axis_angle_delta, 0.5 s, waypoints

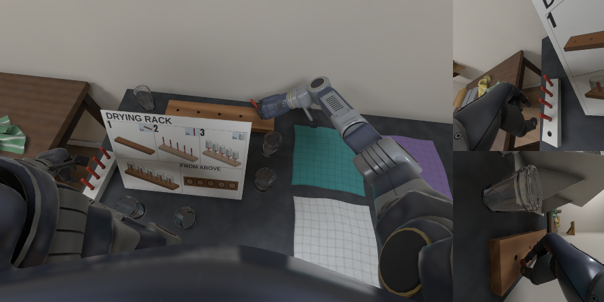R 601 -84 56, 51 35 -79, -58 82 0, 2, tips 15 33 125, 16 55 126, 6 44 65, -10 41 58, -22 41 53. L 251 478 151, -11 11 -99, -86 -51 4, 14, tips 15 -27 124, 15 -68 126, 6 -44 74, -10 -40 66, -21 -39 60. Base. Head 6 64. Camera 95 6 725, 43 4 -90, 10 -99 0

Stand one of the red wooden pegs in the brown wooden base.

right position: 0.0 0.0 1.6; gripper: 0.0; thumb: 0.1 0.5 -0.1; index: 0.1 -0.6 -0.2; middle: 0.0 0.0 0.2; ring: 0.0 0.0 0.1; little: 0.1 -0.1 0.2
left position: 0.0 0.0 0.0; gripper: 1.4; thumb: 0.0 0.1 0.0; index: 0.0 -0.1 0.0; middle: 0.0 0.0 -0.1; ring: 0.0 0.0 0.0; little: 0.0 0.0 0.0
base: 0.0 0.0 0.0
head: 0.0 -0.1
